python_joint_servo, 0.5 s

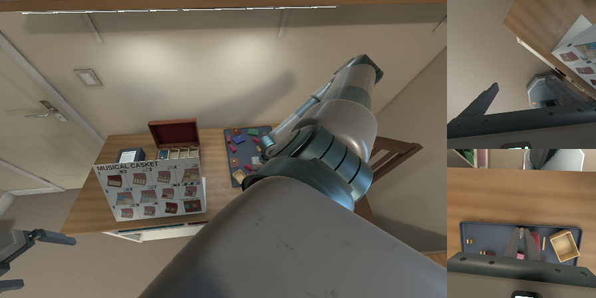R joints 20 91 -84 130 -133 48 105, 179 -476 32, -12 3 -99, 76 65 -7, 14. L joints 114 -23 147 115 85 40 103, 529 288 190, 0 0 -100, 0 -100 0, 128. Torso joints 852. Base. Head -50 52. Camera 102 -61 770, 39 -47 -79, -77 -64 0
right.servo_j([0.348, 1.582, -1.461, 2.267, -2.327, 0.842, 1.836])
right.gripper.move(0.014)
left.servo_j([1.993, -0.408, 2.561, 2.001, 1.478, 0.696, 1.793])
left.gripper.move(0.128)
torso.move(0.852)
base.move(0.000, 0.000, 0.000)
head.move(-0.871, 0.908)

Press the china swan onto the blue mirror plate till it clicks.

right.servo_j([0.425, 1.603, -1.344, 2.348, -2.181, 0.995, 1.619])
right.gripper.move(0.000)
left.servo_j([1.992, -0.408, 2.561, 2.000, 1.476, 0.697, 1.795])
